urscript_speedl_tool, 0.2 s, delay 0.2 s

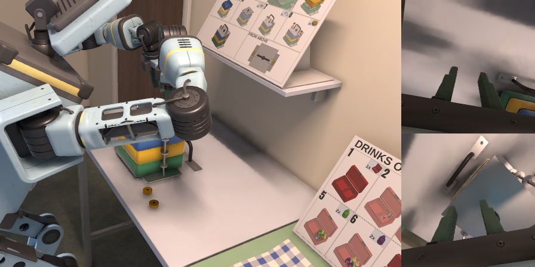R -51 504 1121, 0 99 12, -7 12 -99, 40. L -106 554 1359, 16 98 11, 57 0 -82, 36. Base. Camera 711, 4 48 88, 100 -9 0

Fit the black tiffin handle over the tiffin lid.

speedl(in_tool([0.051, -0.073, 0.017, 0.26, -0.35, 0.79]), a=5) # right
rq_move(162) # right
speedl(in_tool([0.000, 0.000, 0.000, 0.00, 0.00, 0.00]), a=5) # left
rq_move(171) # left
set_base([0.000, 0.000, 0.00])
